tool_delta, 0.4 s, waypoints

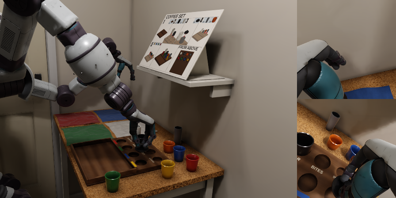R -14 458 985, 0 100 -1, 89 1 45, 6, tips 22 43 153, 30 72 155, 5 68 154. L -148 307 1658, 0 100 0, -71 0 -71, 119, tips 21 13 152, 30 -130 154, 6 -130 154. Base. Camera 570, 1 26 97, 100 -4 0

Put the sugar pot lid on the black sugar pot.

R615558489500501493494t501513496i500490496m501495498 L500500500500500500500
